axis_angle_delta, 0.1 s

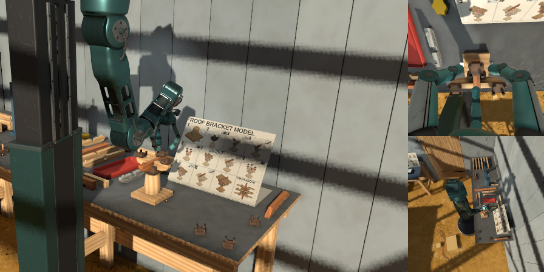R 141 367 200, 0 0 -100, 64 -77 0, 54, tips 0 -36 152, 31 18 153, -30 17 153. Base. Camera 591 -1051 696, -19 94 -29, 97 22 7

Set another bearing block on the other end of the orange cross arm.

position: 0.0 0.0 1.6; rotation: -0.97 0.22 0.10 0.1; gripper: 5.5; thumb: 0.0 0.1 0.0; index: 0.0 0.0 0.0; middle: 0.0 0.0 0.0
base: 0.0 0.0 0.0
